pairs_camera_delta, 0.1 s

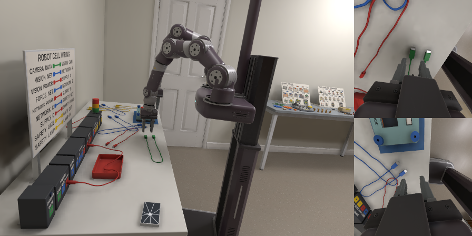R -154 -72 1469, -13 95 29, 96 5 27, 36. L -172 69 1299, -11 95 28, 96 3 27, 35. Base. Camera 1322, 12 -95 -29

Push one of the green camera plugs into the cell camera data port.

R: position x=+0 y=+0 z=+0 | L: position x=+0 y=+0 z=+0 rotation rx=+0.2 ry=+0.0 rz=+0.2 | base forward=+0 left=+0 turn_left=+0.0
